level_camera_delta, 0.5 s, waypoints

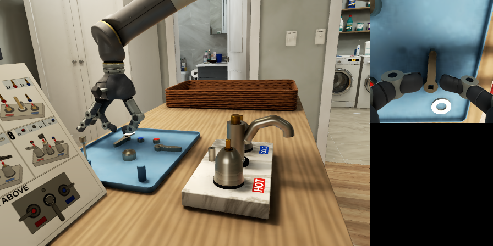R -210 233 745, -4 100 1, -94 -4 34, 21, tips 0 -23 158, 30 119 162, 0 21 160, -30 124 157. Base. Camera 1117, -1 28 96, 100 5 0

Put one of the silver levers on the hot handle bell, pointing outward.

R499532502501501501499t500500500i500506494m500500501r500500500 B500500500
